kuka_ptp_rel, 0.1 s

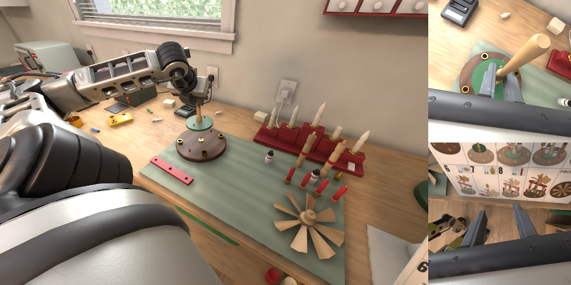R joints 143 98 -122 127 -82 80 -3, 367 -334 1095, 41 28 -87, 57 -82 0, 44. L joints 121 101 -112 124 -123 78 58, 399 492 1069, 54 35 -77, 54 -84 0, 13. Torso joints 448. Base. Head 49 41. Camera 96 64 1330, 50 57 -65, 75 -66 0

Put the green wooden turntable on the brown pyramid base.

R: PTP_REL {A1 0.01, A2 -0.07, A3 -0.01, A4 0.01, A5 0.01, A6 -0.02, A7 0.06}
L: PTP_REL {A1 -1.67, A2 0.21, A3 -1.51, A4 0.10, A5 -1.88, A6 -2.38, A7 1.38}
L: GRIP(0.0)
